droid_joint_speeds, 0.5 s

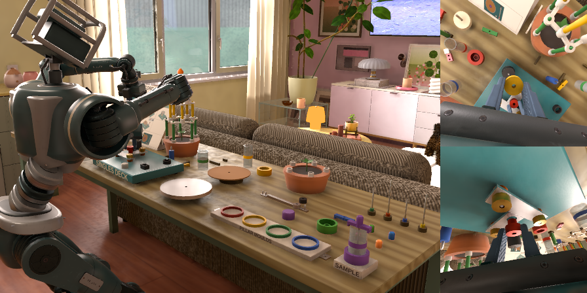R joints 105 -7 -109 98 -116 47 -109, 400 207 90, 38 49 -78, -78 63 1, 27. L joints 121 54 -107 105 -84 88 69, 480 274 212, 24 9 -97, 35 -94 0, 31. Torso joints 276. Base. Camera -532 -1308 562, 66 70 -26, 73 -69 0

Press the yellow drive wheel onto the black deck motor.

[0.00, -0.01, 0.00, -0.03, 0.03, 0.00, -0.04, 0.83, 0.00, 0.00, 0.00, 0.00, 0.00, 0.00, 0.00, 0.80, 0.000, 0.000, 0.000, 0.000]
